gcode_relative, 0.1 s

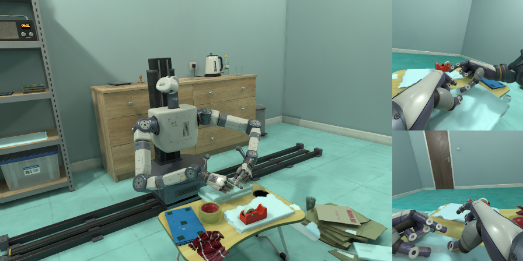R 631 26 344, 25 74 -63, 94 -4 34, 48, tips 11 6 124, 21 93 125, 6 45 63, -10 43 56, -22 42 51. L 569 70 337, -5 -83 -56, -91 27 -31, 12, tips 13 -42 123, 12 -93 127, 6 -45 62, -10 -43 56, -22 -42 51. Base. Camera 1568 -718 978, -83 48 -27, 51 86 -5

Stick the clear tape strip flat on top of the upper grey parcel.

T1 G91 G1 X0.0 Y0.0 Z0.0 A0.0 B0.0 C0.0 S58.9
T1 M100 (thumb) -0.2 -3.2 -0.9
T2 G91 G1 X-0.3 Y7.5 Z4.0 A0.0 B0.0 C0.0 S11.2
